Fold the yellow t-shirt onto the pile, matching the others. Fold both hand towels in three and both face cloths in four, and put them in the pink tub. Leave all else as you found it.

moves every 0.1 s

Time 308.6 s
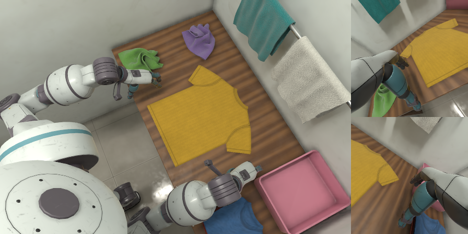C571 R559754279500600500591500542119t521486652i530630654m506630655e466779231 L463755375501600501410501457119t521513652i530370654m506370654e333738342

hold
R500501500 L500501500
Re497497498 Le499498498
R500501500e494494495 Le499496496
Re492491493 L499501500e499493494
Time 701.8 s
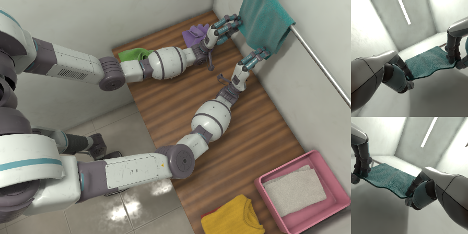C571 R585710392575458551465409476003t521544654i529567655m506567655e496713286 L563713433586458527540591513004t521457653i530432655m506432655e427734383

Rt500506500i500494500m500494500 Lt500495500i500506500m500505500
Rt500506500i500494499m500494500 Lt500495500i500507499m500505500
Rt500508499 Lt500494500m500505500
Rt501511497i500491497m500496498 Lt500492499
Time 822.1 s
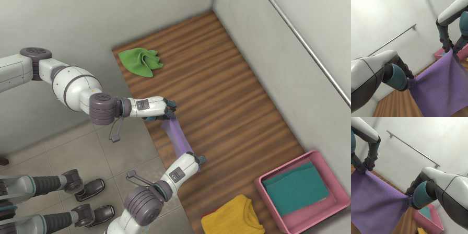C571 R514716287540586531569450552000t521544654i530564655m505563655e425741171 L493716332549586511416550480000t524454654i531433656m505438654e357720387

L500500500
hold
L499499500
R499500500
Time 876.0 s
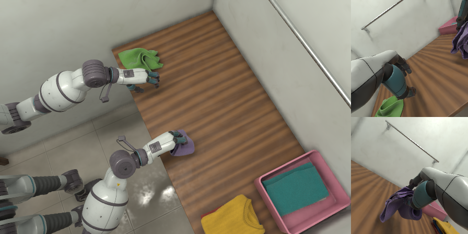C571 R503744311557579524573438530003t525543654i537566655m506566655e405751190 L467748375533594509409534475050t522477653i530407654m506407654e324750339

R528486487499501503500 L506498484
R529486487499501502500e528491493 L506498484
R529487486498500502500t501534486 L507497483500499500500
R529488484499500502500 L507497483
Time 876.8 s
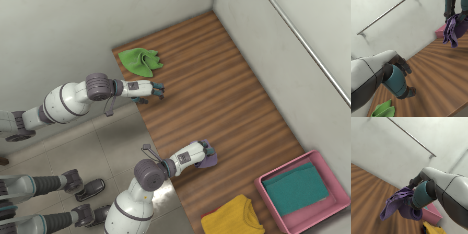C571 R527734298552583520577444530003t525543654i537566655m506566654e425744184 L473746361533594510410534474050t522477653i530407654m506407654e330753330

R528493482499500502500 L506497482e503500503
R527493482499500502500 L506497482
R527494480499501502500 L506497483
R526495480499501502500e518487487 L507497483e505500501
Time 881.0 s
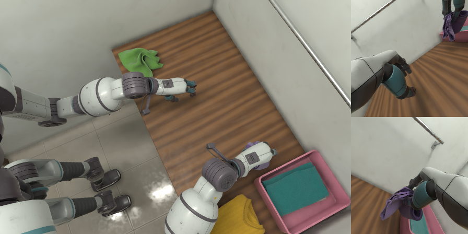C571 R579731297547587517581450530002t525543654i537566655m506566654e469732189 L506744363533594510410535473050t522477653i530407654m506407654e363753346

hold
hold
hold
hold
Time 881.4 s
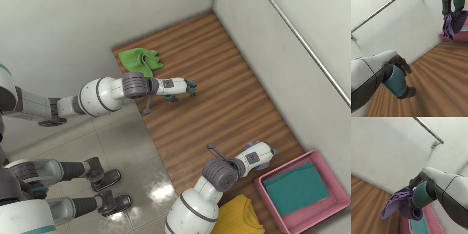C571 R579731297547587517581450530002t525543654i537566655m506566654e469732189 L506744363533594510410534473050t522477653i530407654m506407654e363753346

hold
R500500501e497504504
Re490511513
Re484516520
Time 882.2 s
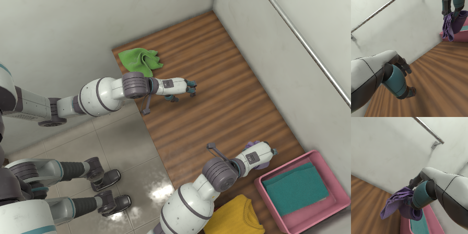C571 R579731297546587518581450530002t525543654i537566655m506566654e460741202 L506744363533594510410534473050t522477653i530407654m506407654e363753346

hold
hold
hold
hold
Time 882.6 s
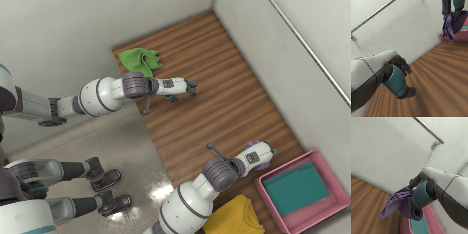C571 R579731297547587517581450530002t525543654i537566655m506566654e458743204 L506744363533594510410535473050t522477653i530407654m506407654e363753346

hold
R509498494
R519497489
R524496485500499499500
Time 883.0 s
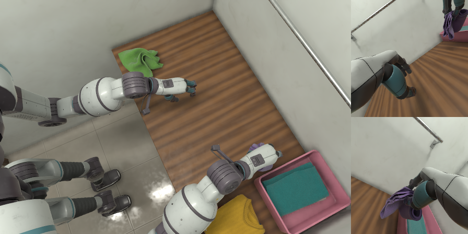C571 R584730294547587517581450530002t525543654i537566655m506566654e461741203 L506744363533594510410535473050t522477653i530407654m506407654e363753346

R524498486
R525497486501499499500
R526496487
R527498486500499499500
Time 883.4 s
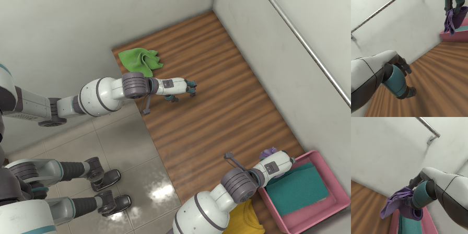C571 R594729289547586519580449531002t525543654i537566655m506566654e467737199 L506744363533594510410535473050t522477653i530407654m506407654e363753346

R528498486
R529499486500499499500
R531499487
R531499488501499499500
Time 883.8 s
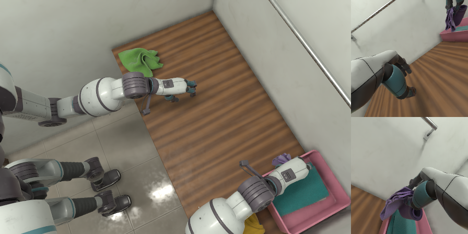C571 R608728283548586519579448532002t525543654i537566655m506566654e474732197 L506744363533594510410535473050t522477653i530407654m506407654e363753346

R532499488
R533500487500499499500
R534500488501498498500
R534502489501498498500
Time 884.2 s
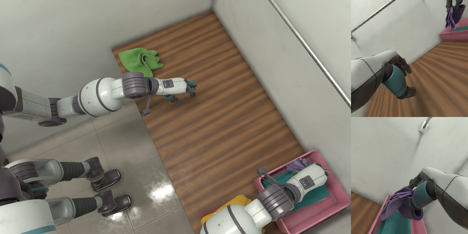C571 R620728278549585521578447533002t525543654i537566655m506566654e482726196 L506744363533594510410535473050t522477653i530407654m506407654e363753346

R535502489501498498500
R533502491
R531503492500498499500
R528505496500498499500
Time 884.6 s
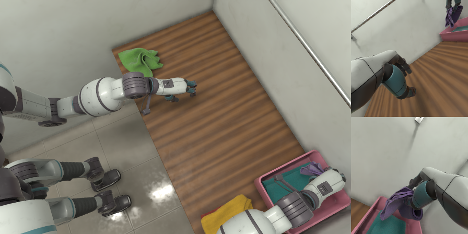C571 R634729275550584523577446534002t525543654i537566655m506566654e491718196 L506744363533594510410534473050t522477653i530407654m506407654e363753346

R525505498501498498500
R521510502
R518514503
R515519504500500498500
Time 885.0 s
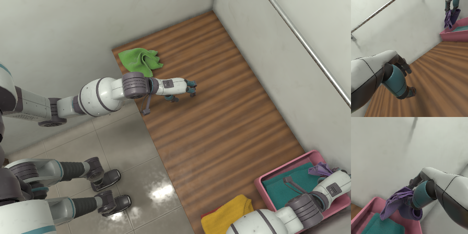C571 R645734275550583524575444535002t525543654i537566655m506566654e497713200 L506744363533594510410534473050t522477653i530407654m506407654e363753346

R513522504
R508515503
R503505501
hold
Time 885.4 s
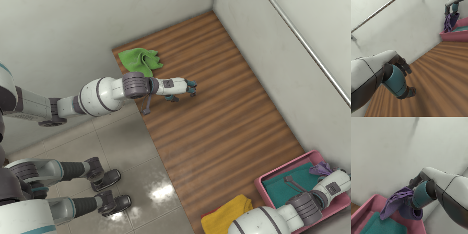C571 R648739276552582524574443535002t525543654i537566655m506566654e499712203 L507744363533594510410534473050t522477653i530407654m506407654e363753346

hold
hold
R500500500
hold
hold
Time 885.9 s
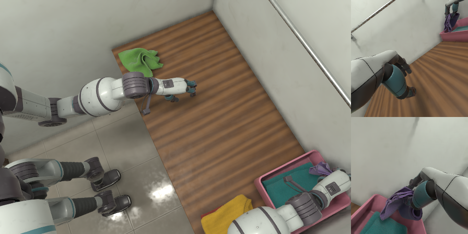C571 R648739276552582524574443535002t525543654i537566655m506566654e498712203 L506744363533594510410534473050t522477653i530407654m506407654e363753346

hold
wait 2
R502502507501500499500
R504504513501500498500
R504506514
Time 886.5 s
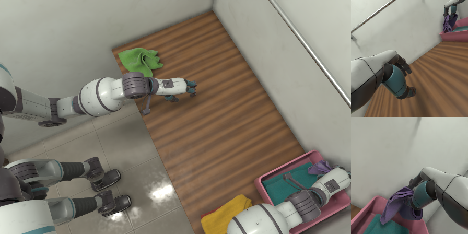C571 R648740278553581525574442534003t525543654i537566655m506566654e499712206 L506744363533594510410534473050t522477653i530407654m506407654e363753346

R502507510500500498500
R500509505501500498500
R498512501
R497512498
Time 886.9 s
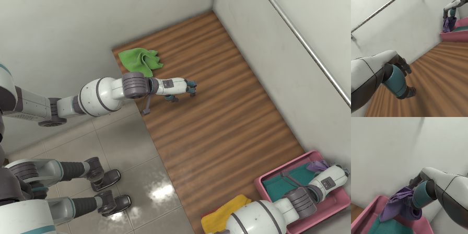C571 R649744281554580525573440534003t525543654i537566655m506566655e498713209 L506744363533594510410534473050t522477653i530407654m506407654e363753346

R495512497
R494513496
R494513495
R494512494499499501500
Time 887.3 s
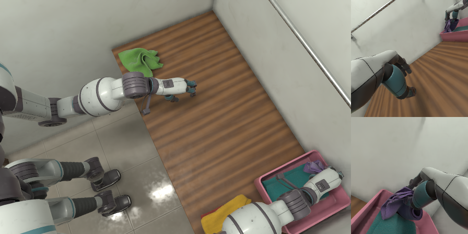C571 R646750279554580525573440534003t525543654i537566655m506566655e496715207 L506744363533594510410534473050t522477653i530407654m506407654e363753346

R493512494
R493511494500500501500
R493512494500500501500
R494510494499500501500
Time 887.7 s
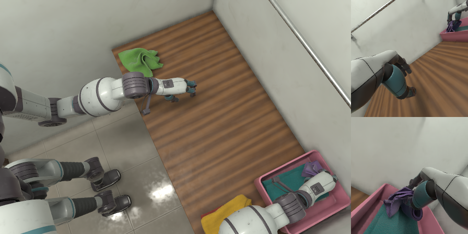C571 R644754277553581525573441534003t525543654i537566655m506566655e494717205 L506744363533594510410534473050t522477653i530407654m506407654e363753346

R494509494499500502500
R493510495499500502500
R494509495499500502500
R496506497
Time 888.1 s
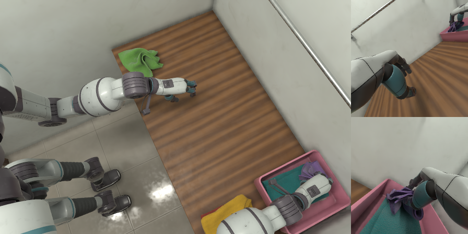C571 R641759274550583524575444535003t525543654i537566655m506566654e492719203 L506744363533594510410534473050t522477653i530407654m506407654e363753346

hold
hold
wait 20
R498503498
R495507496
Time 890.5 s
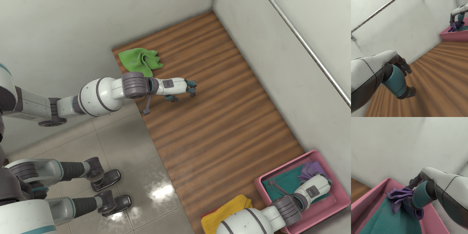C571 R640760274550583524575444535003t525543654i537566655m506566654e492719202 L506744363533594510410535473050t522477653i530407654m506407654e363753346

R493509495
R493508496499499501500
R493508496
R492507496499500501500
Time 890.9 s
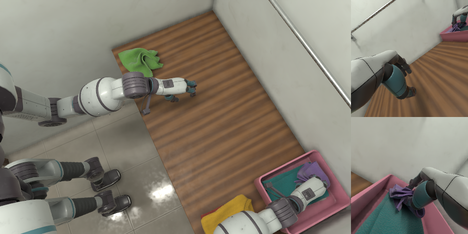C571 R637763272549584523576445536003t525543654i537566655m506566654e490720200 L506744363533594510410535473050t522477653i530407654m506407654e363753346

R491508496
R491507496499500502500
R491508495
R490506495499500502500
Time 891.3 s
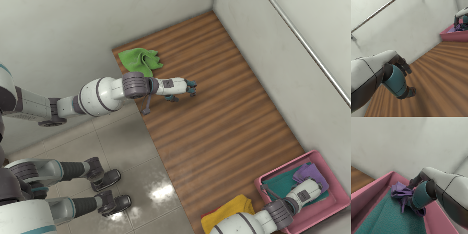C571 R633766270548585522577447536003t525543654i537566655m506566654e487722198 L506744363533594510410535473050t522477653i530407654m506407654e363753346

R489505494499500503500
R490502494499500503500
R491501495499499502500
R490502495499499503500
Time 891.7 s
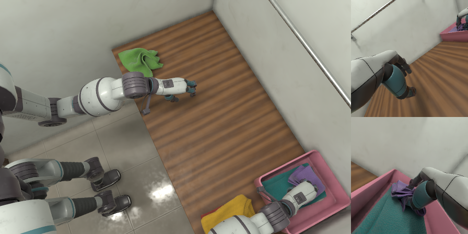C571 R629767267545587521579450537003t525543654i537566655m506566654e484724195 L506744363533594510410535473050t522477653i530407654m506407654e363753346

R490501495499500503500
R491500495499500502500
R494500497499500502500
R498500499499500501500
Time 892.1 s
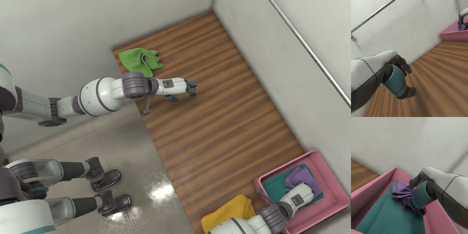C571 R626767266542588520580453537002t525543654i537566655m506566654e481725192 L506744363533594510410534473050t522477653i530407654m506407654e363753346

hold
R500501500
hold
R500500500
R502493501499500501500
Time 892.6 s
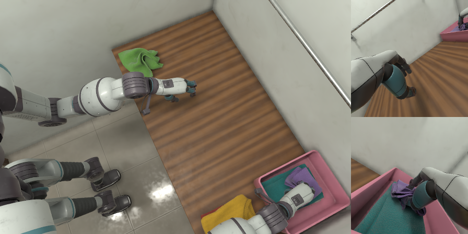C571 R626767266542588520580453537002t525543654i537566655m506566654e481725192 L506744363533594510410534473050t522477653i530407654m506407654e363753346

R504486502499500502500
R505480502499499502500
R503480502499499503500
R502478501498500504500
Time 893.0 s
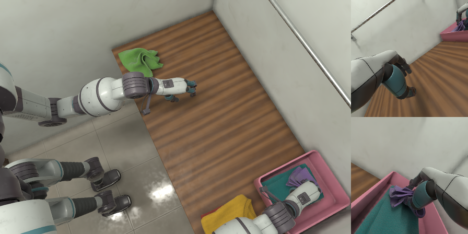C571 R627759267539590519582457538002t525543654i537566655m506565654e484722192 L506744363533594510410535473050t522477653i530407654m506407654e363753346

R500476500497500506500
R499475499496500507500
R499475499496500508500
R497478499496500509500m501490495
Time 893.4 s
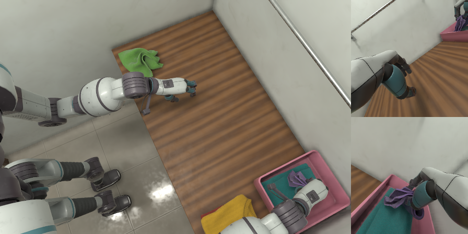C571 R626750266530594514586467540002t525543654i537565655m506565654e489717191 L506744363533594510410535473050t522477653i530407654m506407654e363753346

R497480498496500509500
R496483498496500509500
R494484498496499509500
R493485498496499509500
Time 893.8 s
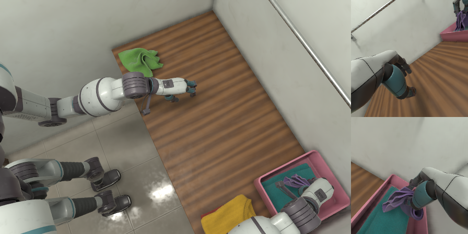C571 R624744265519598509588479542002t525542654i537565655m506565654e494712190 L506744363533594510410534473050t522477653i530407654m506407654e363753346

R492486497496500509500
R492489496496500509500
R492491496495500509500
R491494497495500509500
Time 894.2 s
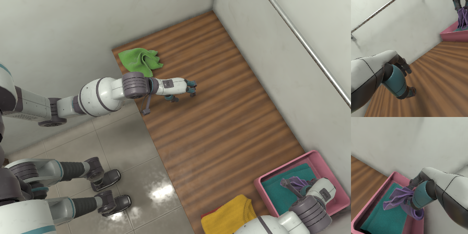C571 R619739263506600502590494542002t525542654i537565655m506565654e498707190 L506744363533594510410535473050t522477653i530407654m506407654e363753346

R491496497496500509500
R491498497497500508500
R491498496496500508500
R491498496496499508500
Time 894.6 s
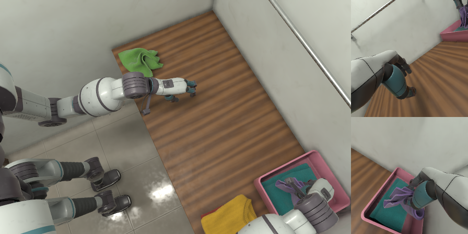C571 R615738261494600497590506542002t525542654i537565655m506565654e501704191 L506744363533594510410534473050t522477653i530407654m506407654e363753346

R491498497497499507500
R491499497497500507500
R492498497497500507500
R495498497498500505500
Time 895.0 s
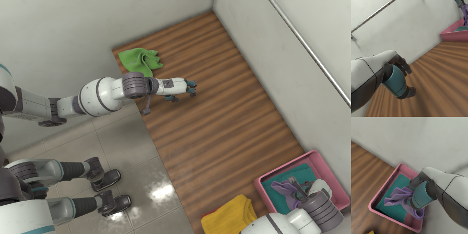C571 R611737260485599494589516542002t525542654i537565655m506564654e502702192 L506744363533594510410535473050t522477653i530407654m506407654e363753346

hold
hold
hold
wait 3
R494502499499500501500
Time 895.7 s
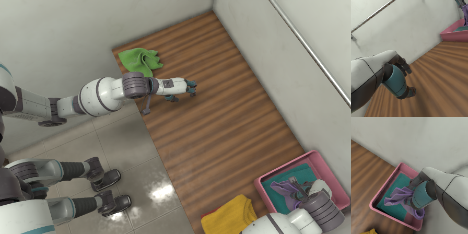C571 R611737260484598493589517542002t525542654i537565655m506564654e503702192 L506744363533594510410534473050t522477653i530407654m506407654e363753346

R488504497499500502500
R486506496499499502500
R487506495499499503500
R489507496498500503500
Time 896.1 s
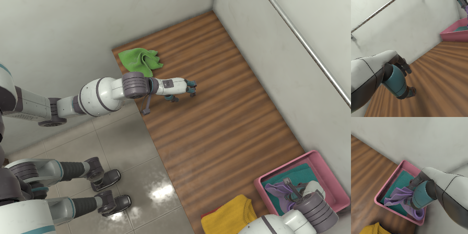C571 R605739258482598492588520542002t525542654i537565655m506564654e500703189 L506744363533594510410535473050t522477653i530407654m506407654e363753346

R491509496
R492512497499500502500
R493513497
R494514498499500502500
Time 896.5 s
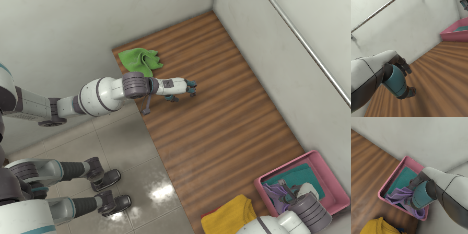C571 R602744257479597490588523541002t525542654i537565655m506564654e498705187 L506744363533594510410534473050t522477653i530407654m506407654e363753346

R496516498499500502500e498501498
R501516501499500502500
R506515502499500502500
R508514504499500503500
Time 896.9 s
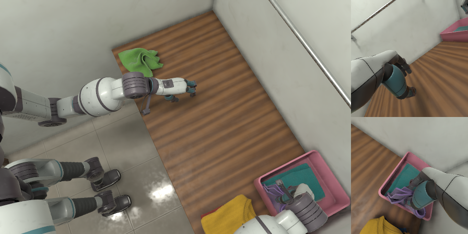C571 R602750257477597489587526541002t525542654i537565655m506564654e499706189 L506744363533594510410535473050t522477653i530407654m506407654e363753346

R510514504499500503500
R510514505499499502500
R510513506499499502500
R511512505498500503500
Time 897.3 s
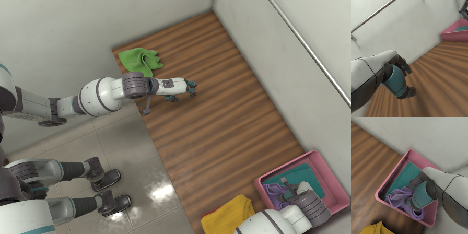C571 R605756258473596488586530541002t525542654i537565655m506564653e502705196 L506744363533594510410534473050t522477653i530407654m506407654e363753346

R512510505498500503500
R511511506498500502500
R511511506499500502500i492480491
R511510506499500502500
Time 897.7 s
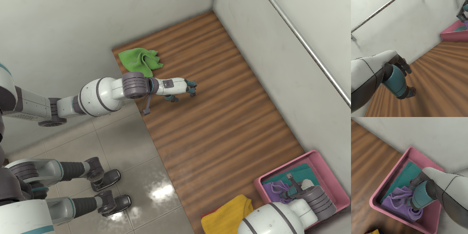C571 R610760261469594486585534540002t524542654i537565655m506564653e506702204 L506744363533594510410534473050t522477653i530407654m506407654e363753346

R512508505498500502500i494479491
R512508506498500502500t503535486i500476490
R512508505499500502500
R512508506499500502500
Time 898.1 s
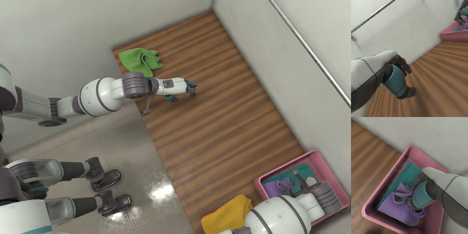C571 R615764263465592484583539539003t522542654i528566655m506564653e510698214 L506744363533594510410534473050t522477653i530407654m506407654e363753346

R511506505498500502500t503536485
R507503504
hold
hold
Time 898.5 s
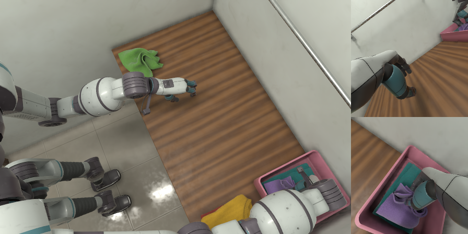C571 R618766265463591483583541539003t522542654i527566655m506564653e513694221 L506744363533594510410534473050t522477653i530407654m506407654e363753346

hold
hold
hold
R501500501501500499500t503533487i502480491m500494497
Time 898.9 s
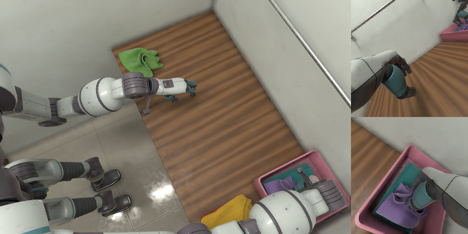C571 R618766264463591483583541539003t522542654i527566655m506564653e513694221 L506744363533594510410535473050t522477653i530407654m506407654e363753346

R501500501501500498500t501516494i502497498m500504500
R501499500501500497500t499497499i501512500m500514501
R502499501501500497500t498490499i498511498m500518501
R502500501502500497500t498487500i499516499m500517501
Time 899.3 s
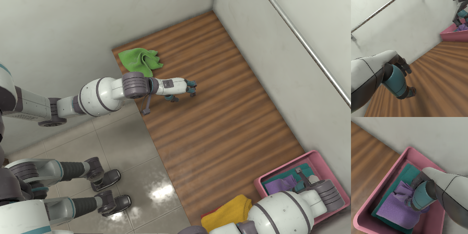C571 R619766265467593484584537539016t522539653i530575655m506577654e512696219 L506744363533594510410535473050t522477653i530407654m506407654e363753346

R503500502502500497500t499488500i499514499m500511500
R505499502502500496500t500496500i500507500m500503500
R509498504502500495500t500501500i501500500m500499500
R511499505503500495500i501497500
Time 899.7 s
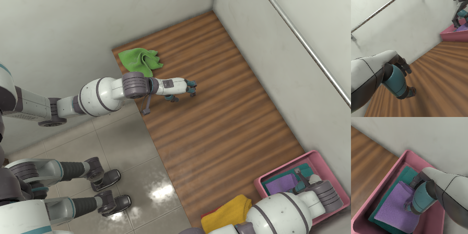C571 R622766266472595487586531540036t521530653i530586654m506586654e511697217 L506744363533594510410535473050t522477653i530407654m506407654e363753346

R511499506503500495500
R512499506503500494500m500499500
R514499506503500493500
R515498507503500493500
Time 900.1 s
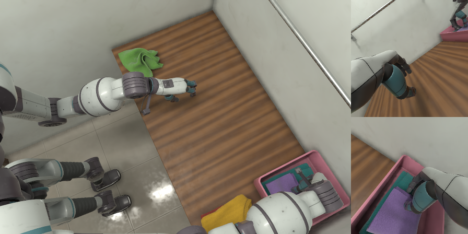C571 R627765269480597491588522541032t521532653i530584654m506584654e511697219 L506744363533594510410534473050t522477653i530407654m506407654e363753346

R515498508503500494500
R512497506503500494500
R509497504502500494500
R506495502502500493500
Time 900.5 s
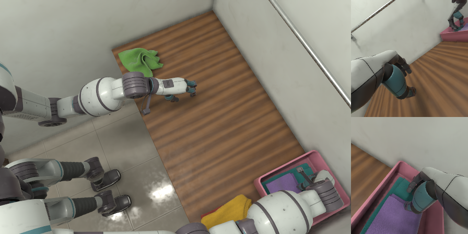C571 R633764271488599495590513542032t521532653i530584654m506584654e512697220 L506744363533594510410534473050t522477653i530407654m506407654e363753346

R505492502503500493500
R503490501503500493500
R502489501503500494500
R500490501503500494500
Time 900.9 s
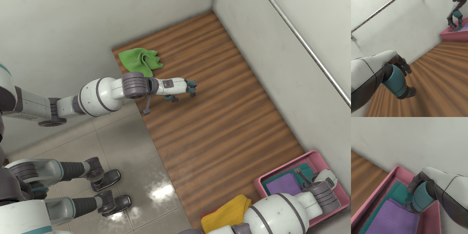C571 R635761272497600498590504542032t521532653i530584654m506584654e509700216 L506744363533594510410535473050t522477653i530407654m506407654e363753346

R499489500504500494500
R497490501503500494500
R497488501503500494500
R496488502503500495500
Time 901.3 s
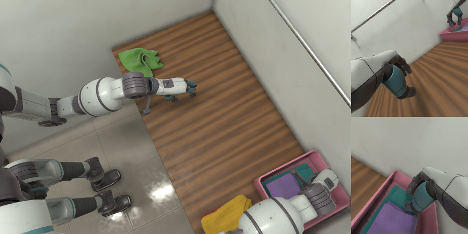C571 R634755273507600503590493542032t521532653i530584654m506584654e506704210 L506744363533594510410534473050t522477653i530407654m506407654e363753346

R495488502503500495500
R493487503503500494500e492507484
R492488503503500495500e492506484
R495492501502500497500
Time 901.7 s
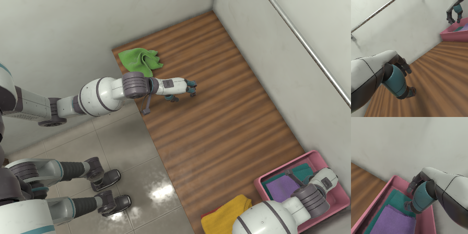C571 R632750274515599507589484542032t521532653i530584654m506584654e502707203 L506744363533594510410535473050t522477653i530407654m506407654e363753346

hold
hold
hold
R490494508500498499500t500498500i500502500m500502500 L503501499500501501500
